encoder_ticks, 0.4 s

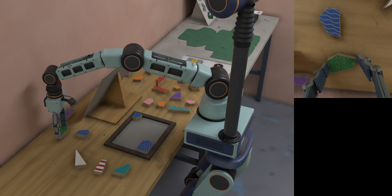R joints -25 66 -1 43 1 71 3, 650 284 30, -1 0 -100, -36 93 0, 75. Torso joints 368. Base. Camera -345 1352 1086, 39 -75 -54, -89 -46 -1
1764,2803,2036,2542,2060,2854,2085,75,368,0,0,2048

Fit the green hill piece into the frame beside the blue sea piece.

1764,2800,2036,2543,2060,2855,2085,65,368,0,0,2048
